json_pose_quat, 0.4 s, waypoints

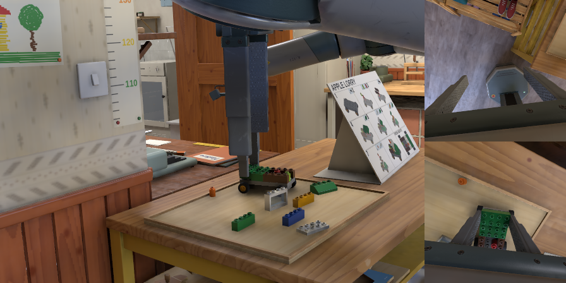R 641 -593 863, 0 0 -100, -21 -98 0, 63. L 515 88 1090, 0 0 -100, 0 -100 0, 128. Base. Camera 404 717 1212, 24 -95 -20, -97 -24 -5
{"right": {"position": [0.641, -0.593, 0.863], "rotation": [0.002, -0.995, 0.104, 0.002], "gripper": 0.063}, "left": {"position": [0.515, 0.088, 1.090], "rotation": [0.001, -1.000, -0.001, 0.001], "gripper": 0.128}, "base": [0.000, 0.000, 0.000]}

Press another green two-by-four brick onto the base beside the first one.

{"right": {"position": [0.640, -0.593, 0.846], "rotation": [0.001, -0.994, 0.109, 0.001], "gripper": 0.050}, "left": {"position": [0.515, 0.087, 1.090], "rotation": [0.000, -1.000, -0.001, 0.000]}, "base": [0.000, 0.000, -0.001]}
